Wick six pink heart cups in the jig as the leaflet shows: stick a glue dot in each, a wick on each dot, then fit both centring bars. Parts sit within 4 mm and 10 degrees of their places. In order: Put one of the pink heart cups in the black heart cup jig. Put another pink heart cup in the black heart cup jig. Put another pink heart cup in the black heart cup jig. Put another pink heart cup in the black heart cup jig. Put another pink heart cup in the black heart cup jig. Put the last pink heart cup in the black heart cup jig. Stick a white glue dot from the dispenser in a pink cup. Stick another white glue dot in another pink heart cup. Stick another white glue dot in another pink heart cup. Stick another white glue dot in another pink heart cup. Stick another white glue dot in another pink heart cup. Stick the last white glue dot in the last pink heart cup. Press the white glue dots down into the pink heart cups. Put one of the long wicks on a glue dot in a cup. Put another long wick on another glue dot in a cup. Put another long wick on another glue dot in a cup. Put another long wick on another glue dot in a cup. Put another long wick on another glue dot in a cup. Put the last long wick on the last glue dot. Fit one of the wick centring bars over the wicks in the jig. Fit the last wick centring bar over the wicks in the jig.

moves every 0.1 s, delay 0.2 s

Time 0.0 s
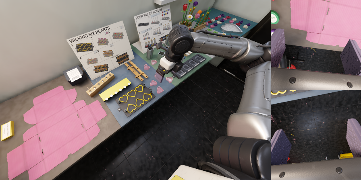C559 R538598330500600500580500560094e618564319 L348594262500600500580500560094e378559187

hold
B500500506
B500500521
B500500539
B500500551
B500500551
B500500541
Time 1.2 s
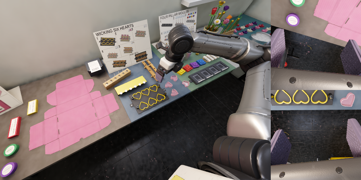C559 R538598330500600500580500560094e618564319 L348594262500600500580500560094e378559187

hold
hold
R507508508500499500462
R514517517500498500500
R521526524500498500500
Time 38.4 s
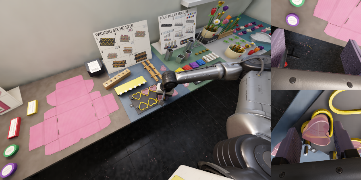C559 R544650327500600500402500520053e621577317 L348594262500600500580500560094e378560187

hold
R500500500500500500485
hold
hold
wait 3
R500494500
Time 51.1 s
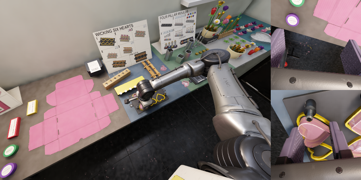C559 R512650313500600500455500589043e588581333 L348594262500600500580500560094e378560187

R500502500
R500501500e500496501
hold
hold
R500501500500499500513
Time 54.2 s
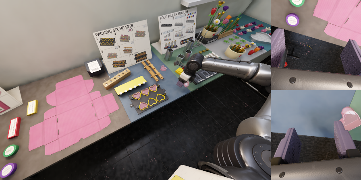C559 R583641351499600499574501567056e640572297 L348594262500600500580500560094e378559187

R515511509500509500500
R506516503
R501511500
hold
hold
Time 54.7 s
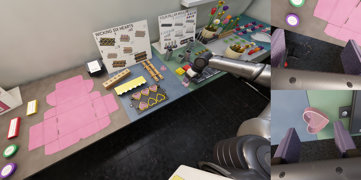C559 R596644358499600500588501547056e642573295 L348594262500600500580500560094e378560187

R499500500
R499502500
R500509500
R501515500
R501517500
R501515500500500499500
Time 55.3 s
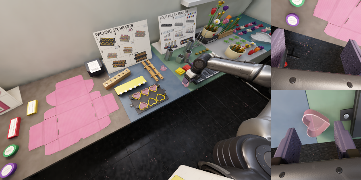C559 R596648358499600500588501547056e641573296 L348594262500600500580500560094e378560187

R501509500
R500503500
hold
hold
R500500500500500500483
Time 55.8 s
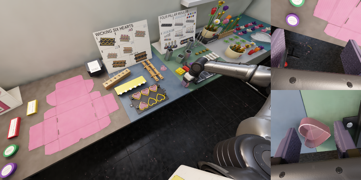C559 R597654358500600500588500547056e640574298 L348594262500600500580500560094e378560187

hold
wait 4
R500500500500500500493
hold
R500494500
R499482500
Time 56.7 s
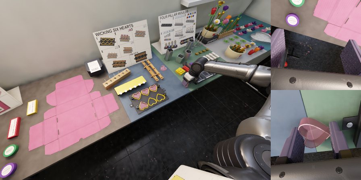C559 R597654358500600500588500547043e640574298 L348594262500600500580500560094e378560187

R497473498
R493470496
R485474492500494500500
R478481488500484500500
R470489484500476500500
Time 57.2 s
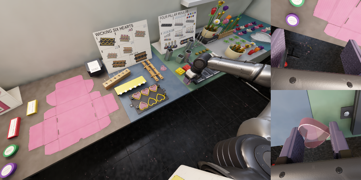C559 R596645357500600500588500547043e642573295 L348594262500600500580500560094e378560187

R460495479500472500500
R453499475499470500500
R450500474499468500500
R451500474500468501500
R451500474500469501500
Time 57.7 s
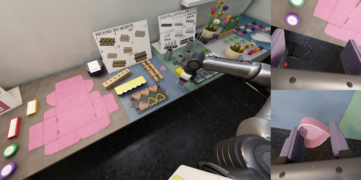C559 R577638347501600500561499579043e639572298 L348594262500600500580500560094e378560187

R452500474499469500500
R451500474499469500500e471501530
R450500474500469500500e466499531
R451499474500469501500e462499530
R455501475499471500500
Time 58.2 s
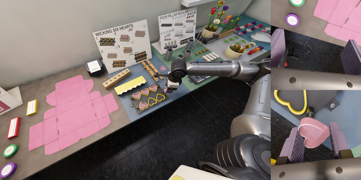C559 R551638334500600500507500600043e627574312 L348594262500600500580500560094e378560187

R461502478499474500500
R470507484500480500500
R481515490500488501500
R491521495500495501500
R498523498
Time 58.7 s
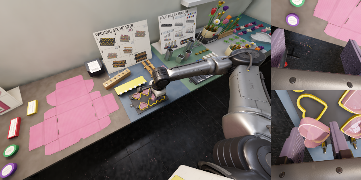C559 R530639323501600500461501592043e608575325 L348594262500600500580500560094e378560187

R500518500500500500500
R500509500
hold
hold
R501504500
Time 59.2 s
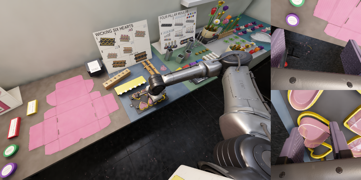C559 R526649321500600499455500589043e604579327 L348594262500600500580500560094e378560187

R502507500
R501508500
R500507501
hold
R500501500
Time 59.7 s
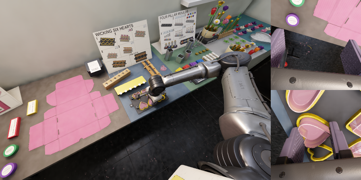C559 R527651321500600500455500589043e604580327 L348594262500600500580500560094e378560187

hold
hold
R500501500500500500513
hold
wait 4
R500494500
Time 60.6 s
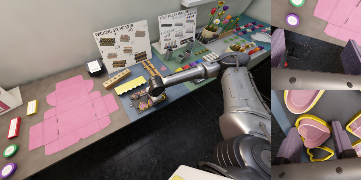C559 R527652321500600500455500589055e604580327 L348594262500600500580500560094e378560187

R500483500
R501476503500501500500
R504477508500503500500e507489497
R507483517500509500500e510489496
R511490527500516500500
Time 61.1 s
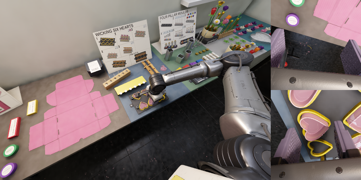C559 R527647321500600500455500589056e606578327 L348594262500600500580500560094e378560187

R515496537500522500500
R517499544500526500500
R518500548500528500500
R519500549500529500500
R519500549500529500500
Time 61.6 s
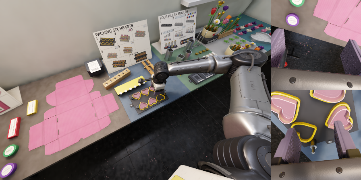C559 R533641337500600500485500599056e612575324 L348594262500600500580500560094e378560187

R519500548500528500500
R519500548500528500500e497497502
R519500549501528500500
R519500550501528499500
R519500549500528499500
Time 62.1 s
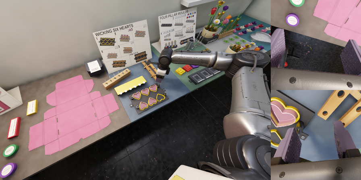C559 R544641363499600499537501593056e612575323 L348594262500600500580500560094e378560187

R518500548501528500500
R517500546501527500500
R515501539501523500500
R511503528500516500500
R506508516500509499500
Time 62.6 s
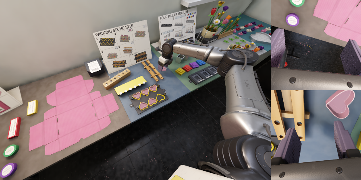C559 R553641386499600499575501566056e605576327 L348594262500600500580500560094e378560187

R502514507501504499500e491503504
R500514502
R500507500
R500502500
hold
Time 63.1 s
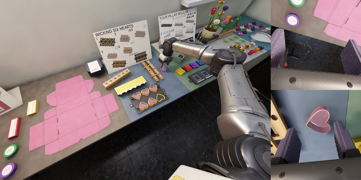C559 R558646397500600500588500548056e599578330 L348594262500600500580500560094e378560187

hold
R500508500
R502516500
R502519500
R500516500
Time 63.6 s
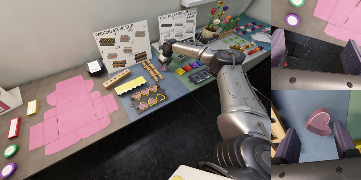C559 R558649397500600500587500548056e599579330 L348594262500600500580500560094e378560187

R499509500
R500503500
hold
hold
R500500500500500500483
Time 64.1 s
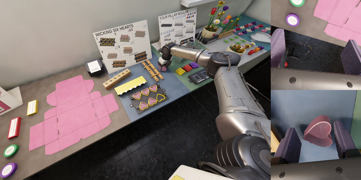C559 R558654397500600500587500549056e597582330 L348594262500600500580500560094e378560187

hold
hold
hold
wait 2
R500500500500500500493
hold
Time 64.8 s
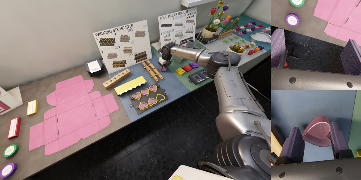C559 R558654397500600500587500548043e597582330 L348594262500600500580500560094e378560187

R500498500
R500488499
R500476498
R499470495
R498471489499502500500
R496477483499509500500
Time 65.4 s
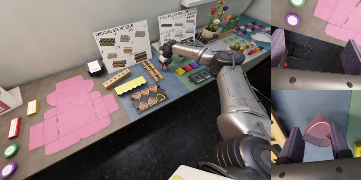C559 R558647396500600500587500549043e599580329 L348594262500600500580500560094e378560187

R495486478500518500500e516490494
R493493468500526500500e520491490 Le500498501
R491496458500531501500
R489498452499533501500
R489501450499534500500
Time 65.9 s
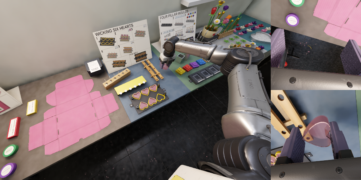C559 R556638386500600501596500526043e608574326 L348594262500600500580500560094e378560187

R489501450499534500500
R488501450499534500500
R488501450499534500500
R489500450500534501500
R489500450500534501500
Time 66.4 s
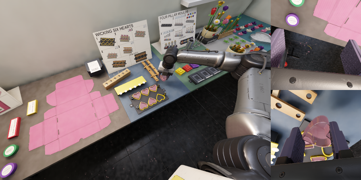C559 R549638358500600500592500460043e618574319 L348594262500600500580500560094e378560187

R489501451499534500500
R490503458499529500500
R492505468499523500500
R495512479499515500500e497500503
R497518488500508500500
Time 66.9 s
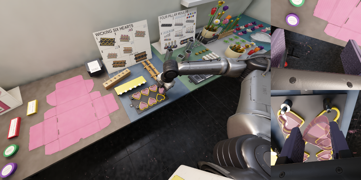C559 R543639333500600501555501416043e621575317 L348594262500600500580500560094e378560187

R498522494
R500522498
R501514500
hold
R500500500
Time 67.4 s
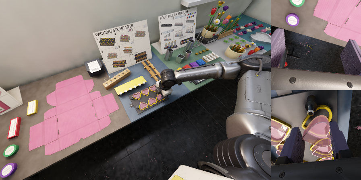C559 R542649329500600500545500411043e619577318 L348594262500600500580500560094e378560187

hold
R500501500
R500506500
R501511500500501500500
R501509500
hold
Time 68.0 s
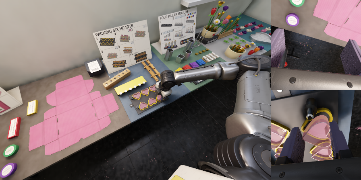C559 R542651329500600501546500411043e619577319 L348594262500600500580500560094e378560187

hold
hold
R500501500500500500513
hold
hold
hold
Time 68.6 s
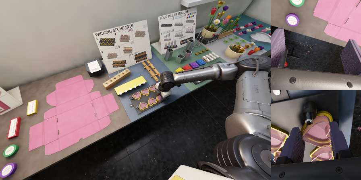C559 R542652329501600500545500411043e618578319 L348594262500600500580500560094e378560187

hold
hold
R500497500
R499487500
R498477501500499501500
R496478501500496500500
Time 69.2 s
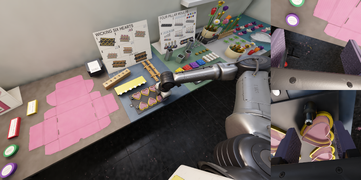C559 R542652329500600500545500411056e618578319 L348594262500600500580500560094e378560187

R493484500500492500500
R491491500500488500500
R490495500500484500500
R487498500500480500500
R484499501500476500500e485498510
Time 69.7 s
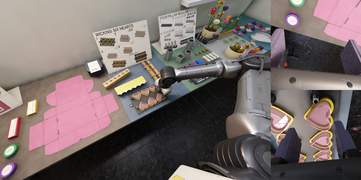C559 R540643329500600501554501416056e618576319 L348594262500600500580500560094e378560187

R480500501500471500500e481498512
R477500501500467500500e477499513
R476500500500466500500e476499513
R476499500500466500500
R476500501500466500500
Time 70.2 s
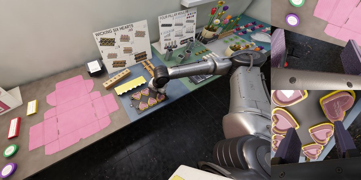C559 R531642329500600500587501451056e610576325 L348594262500600500580500560094e378560187

R476500501500465500500
R476500500500465500500
R476500501500465500500
R476500501500466500500
R476500501500466500500e476498507
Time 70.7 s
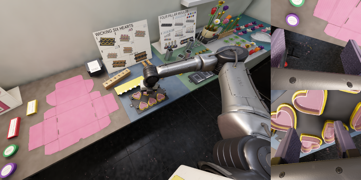C559 R518642330500600500599500513056e597575330 L348594262500600500580500560094e378559187

R476500500500466500500e474495507
R475500500501465500500
R476500501501465500500
R476498501501466500500
R476500501501466500500
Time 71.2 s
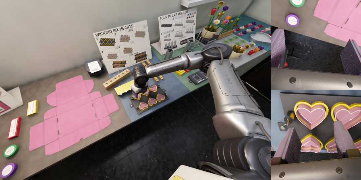C559 R506643330500600500576500565056e584575334 L348595262500600500580500560094e378560187

R476501501501466500500
R476500501501466500500e476499502
R476500500501465500500e477496502
R476500501501465501500e478496501
R476500501501466500500
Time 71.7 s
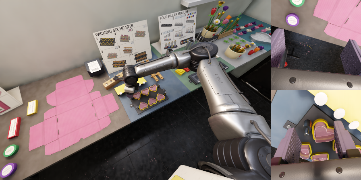C559 R492642331500600502517498599056e571575336 L348595262500600500580500560094e378560187

R476498501501466500500
R476501500501466500500
R478500500501469500500
R482500500501474500500
R487502501501482501500
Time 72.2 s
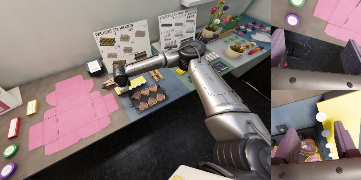C559 R479642331498600502455497589056e559574336 L348594262500600500580500560094e378559187

R493504501501489501500
hold
R500501500500499500500
R500500500
hold
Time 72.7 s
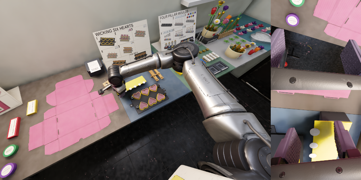C559 R473643332497600503430496572056e553575336 L348594262500600500580500560094e378559187

R500500500500500500469
R501503499
R502507499e500499500
R501508499
R500507500
R500506500
R500505500
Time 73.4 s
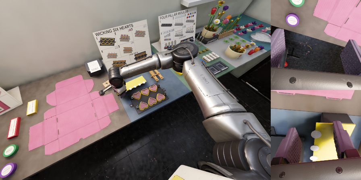C559 R473645331497600503430496572049e553575336 L348594262500600500580500560094e378559187

hold
hold
hold
R500500500500500500497
hold
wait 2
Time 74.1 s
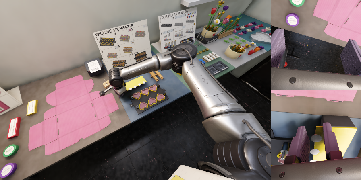C559 R473647331497600503430496572025e553576336 L348594262500600500580500560094e378559187

R500500500500500500497
hold
R500501500500500500497
hold
hold
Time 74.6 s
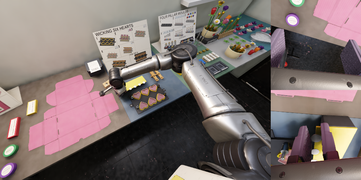C559 R473647331497600503430496572017e553576336 L348594262500600500580500560094e378559187

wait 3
R500501500503500503500
R500502500506500506500
R502502498506500506500
R503502496504500504500
R502502496504500504500
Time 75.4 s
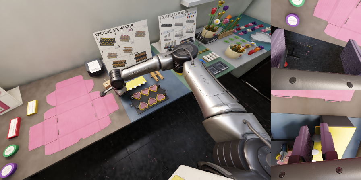C559 R473647331493599507431490571017e554577336 L348594262500600500580500560094e378559187

R501502498505500505500
R501503499507500507500
R501503499508500508500
R501503499505500505500
R501502499
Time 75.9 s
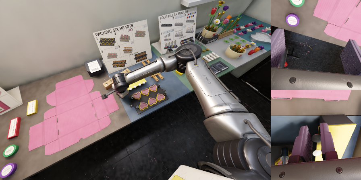C559 R474647330483597518433475570017e558577336 L348594262500600500580500560094e378559187

R501498498495500495500
R503493497490500490500
R503489498488500488500
R504489498488500488500
R506491498489500490500e494491500
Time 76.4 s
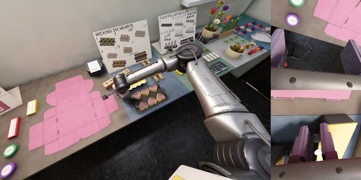C559 R474647330483597518432475569017e558576336 L348594262500600500580500560094e378559187

R510492498492501493500
R522495499496501496500
R536497500499501498500
R546500501500502500500
R547501501500502500500
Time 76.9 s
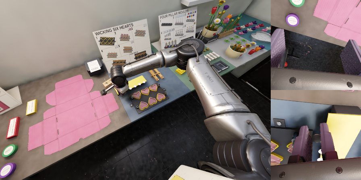C559 R478641329499600500431500572017e558572336 L348593262500600500580500560094e378559187

R537506500
R523512500500501500500
R511518499e508505498
R504519500
R500513500
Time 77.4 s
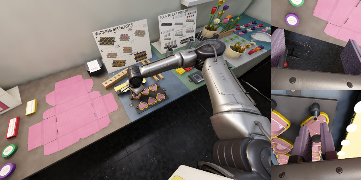C559 R500643329500600500433500574017e578573336 L348593262500600500580500560094e378559187

R500506500
hold
hold
hold
hold
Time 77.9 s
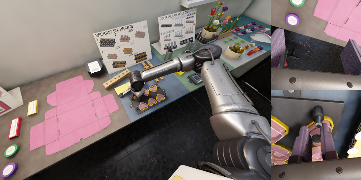C559 R501651329500600500433500574017e578577335 L348596262500600500580500560094e378560187

R501500500
R502500500
hold
hold
hold
R500500500500500500508
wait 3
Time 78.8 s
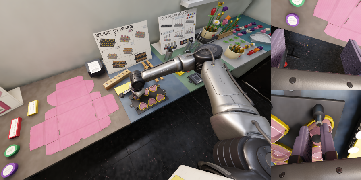C559 R502651329500600500433500574017e578577335 L348595262500600500580500560094e378560187

hold
hold
R500494500
R500485500
R497481501
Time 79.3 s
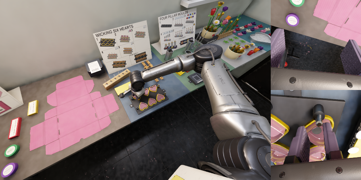C559 R502651329500600500433500574025e578577335 L348595262500600500580500560094e378560187

R492484503
R483490506501499500500
R473495509501498501500
R466499511501498502500
R463500512502498502500
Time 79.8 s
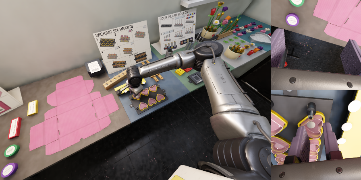C559 R498644330500600500433500574025e576574336 L348596262500600500580500560094e378560187

R468501511e471498501
R479503507501499501500e481498500
R490503504e490502499
Le500495499
Re499501500
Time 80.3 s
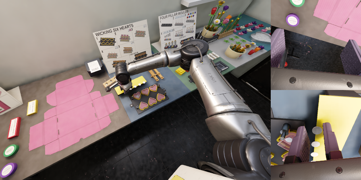C559 R482643336497600502430496572025e562574337 L348595262500600500580500560094e378560187

R500501500
hold
hold
hold
R502508499
